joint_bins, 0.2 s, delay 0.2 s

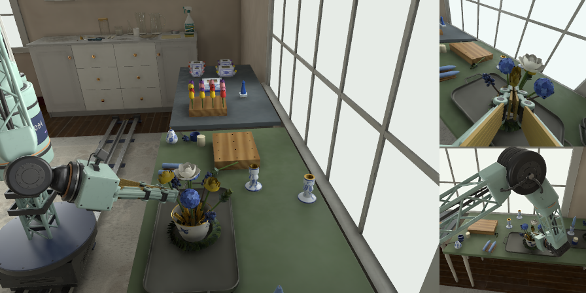R joints 58 62 94 84 61 -163, 736 -576 155, 80 36 -48, 48 -86 15, 1. Torso joints 158. Base. Camera 849 -1296 689, 4 88 -48, 100 -6 -3

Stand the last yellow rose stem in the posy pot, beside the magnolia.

128 129 127 129 128 127 0 128 128 128 128
